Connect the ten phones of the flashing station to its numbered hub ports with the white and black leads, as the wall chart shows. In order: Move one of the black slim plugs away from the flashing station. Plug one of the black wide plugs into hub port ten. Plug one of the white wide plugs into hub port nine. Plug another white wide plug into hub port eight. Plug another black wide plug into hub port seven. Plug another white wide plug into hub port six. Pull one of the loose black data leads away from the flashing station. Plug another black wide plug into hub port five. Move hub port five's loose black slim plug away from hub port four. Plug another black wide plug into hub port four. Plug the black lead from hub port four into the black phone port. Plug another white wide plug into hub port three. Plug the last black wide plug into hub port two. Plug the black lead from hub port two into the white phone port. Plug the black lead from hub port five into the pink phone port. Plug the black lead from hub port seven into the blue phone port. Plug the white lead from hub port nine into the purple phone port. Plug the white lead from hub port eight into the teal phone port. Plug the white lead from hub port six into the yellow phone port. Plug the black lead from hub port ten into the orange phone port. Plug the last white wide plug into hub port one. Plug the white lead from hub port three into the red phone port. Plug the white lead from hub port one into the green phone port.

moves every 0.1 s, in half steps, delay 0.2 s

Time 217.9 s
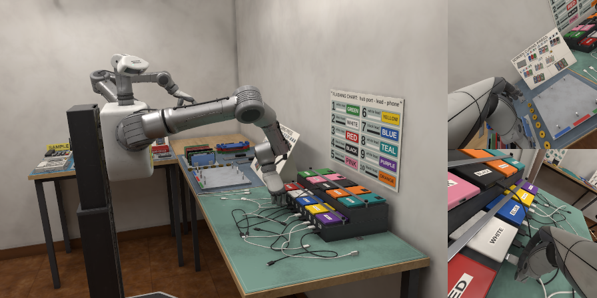C514 R552652610510596525518523404000t519544623i520558624m507549568r489547560e520540565 L448575747500600500403500475104t509510633i525388635m506387635r489387631e337523745

R515498501
R517498502
R517500502
R515500503
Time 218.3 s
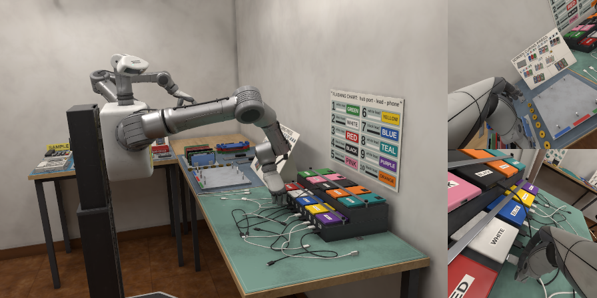C514 R553652610510596525518523404000t519544623i520558624m507549568r489547560e520541565 L448575747500600500403500475104t509510633i525388635m506387635r489387631e337523745

R508500500
R504498499
R500500498
R495500497
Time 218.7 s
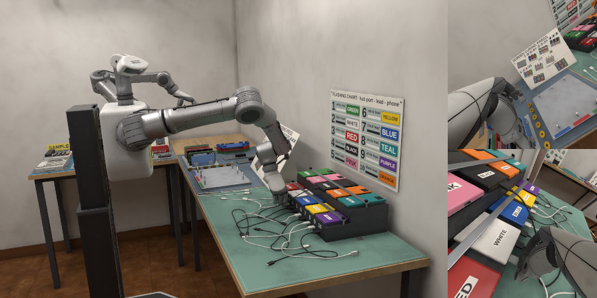C514 R554652611510596525518523404000t519544623i520558624m507549568r489547560e520541565 L448575747500600500403500475104t509510633i525388635m506387635r489387631e337523745

R493500497
R493498497t501508497i501492496
Rt501509496i501491495
Rt501509496
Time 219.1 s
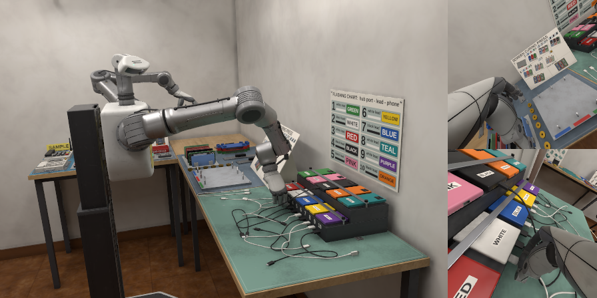C514 R554652611510596526518523405000t519544623i520558624m507549568r489547560e520541565 L448575748500600500403500475104t509510633i525388635m506387635r489387631e337523745

Rt501509496
Rt501509496
hold
R498498499
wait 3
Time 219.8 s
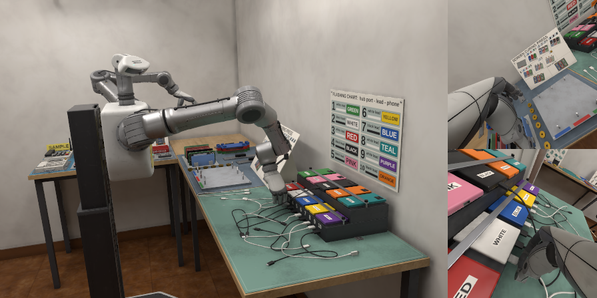C514 R554652611510596525518523404000t519544623i519558624m507549568r489547560e520540565 L448575747500600500403500475104t509510633i525388635m506387635r489387631e337523744

R500498498
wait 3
Rt501509496
Rt501507497i502493496m500500501r500500501
Rt500500498i501500498m500499505r500498505
Rt499492499i499507499m500498510r500500507
Rt498490500i498509500m500500507r500498509
